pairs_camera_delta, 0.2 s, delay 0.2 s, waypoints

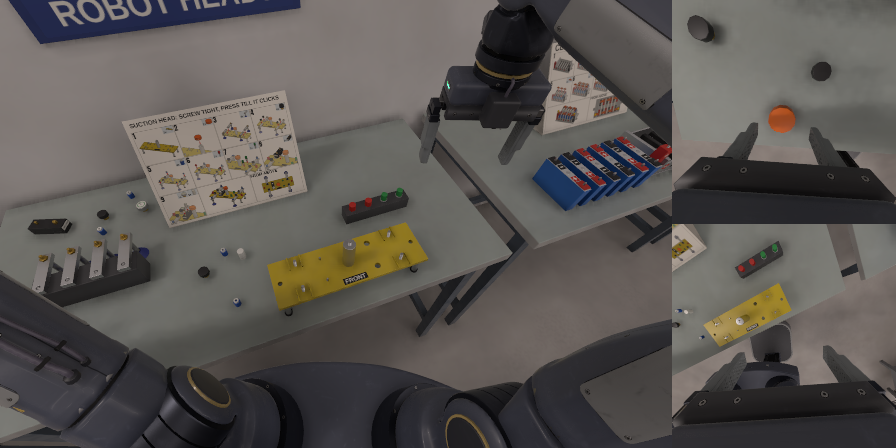R 193 -105 460, 0 59 81, 100 2 -1, 110. L -618 315 601, 0 59 81, 94 -28 20, 73. Base. Head 1 54. Camera 1595, 0 -59 -81

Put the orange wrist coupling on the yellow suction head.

R: position x=+1 y=+0 z=+0 rotation rx=+0.1 ry=+0.0 rz=+0.0 | L: position x=-5 y=+3 z=+2 rotation rx=+0.0 ry=-0.3 rz=+0.1
